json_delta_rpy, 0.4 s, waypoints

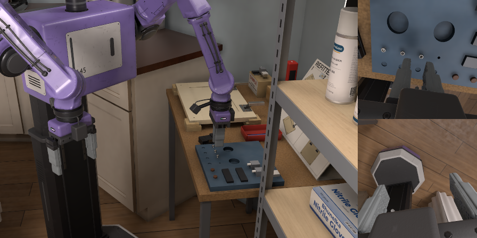R 341 -251 980, 0 0 -100, -1 -100 0, 94. L 415 256 859, -1 0 -100, 77 -64 -1, 21. Base. Camera 1145 -757 1548, -60 67 -44, 74 67 1

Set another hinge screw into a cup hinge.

{"right": {"position": {"x": 0.0, "y": 0.9, "z": 0.2}}, "left": {"position": {"x": 3.7, "y": -5.9, "z": -7.1}, "rotation": {"roll": -0.3, "pitch": -0.2, "yaw": 0.0}}, "base": {"forward": -0.2, "left": -0.1, "turn_left": 0.0}}
